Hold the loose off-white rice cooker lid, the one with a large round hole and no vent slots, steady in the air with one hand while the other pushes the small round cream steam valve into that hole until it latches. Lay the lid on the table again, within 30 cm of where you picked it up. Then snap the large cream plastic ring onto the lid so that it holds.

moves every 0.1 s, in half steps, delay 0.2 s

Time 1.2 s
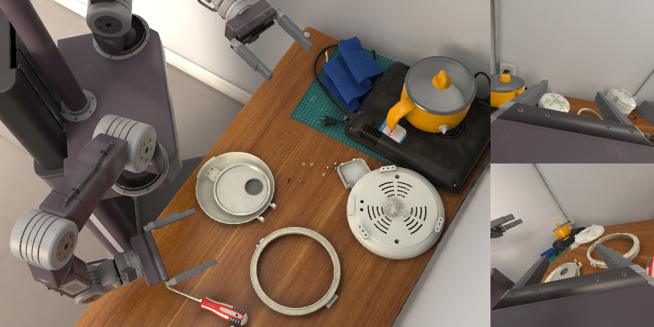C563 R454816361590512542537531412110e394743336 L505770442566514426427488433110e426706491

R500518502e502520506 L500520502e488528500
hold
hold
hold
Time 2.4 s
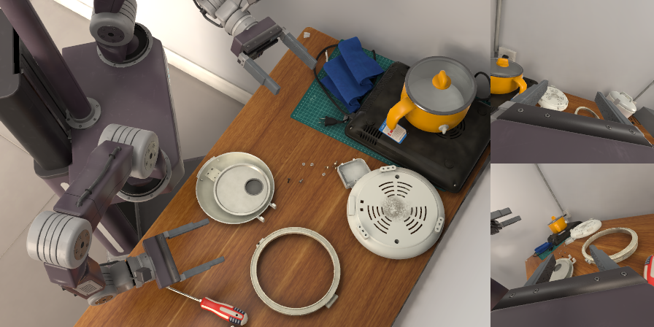C563 R460823361588521542536527411080e400747337 L509780437567516427432474432110e428715489

R554506502481498517500 L527536471481490531500
R554506502481498517500 L527536469481490531500
R552508500481498517500 L525536469481490531500
R550508498481498517500 L525536469481490529500
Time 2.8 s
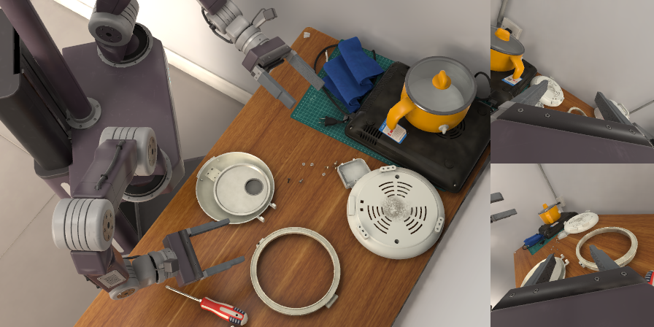C563 R471825361584537541536520409080e413738341 L515787431568522430446450433110e434719485

R548506496481498517500 L523536469481490529500
R548504496481496517500 L523536467481490531500
R548504496481496517500 L523536469481490531500
R548504496481498515500 L523534469483490531500
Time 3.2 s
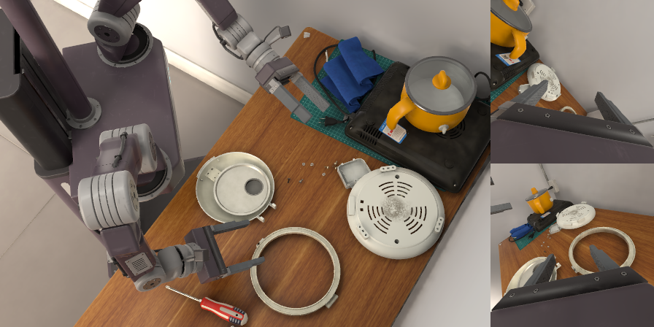C563 R481827361578550537536513408080e425730348 L519794424567526431461433437110e440723480

R546502496483498515500 L521534467483490529500
R540500493483498515500 L519534465481488529500
R534498493486498511500 L519534465481488531500
R528498495488498510500 L519534467481490531500
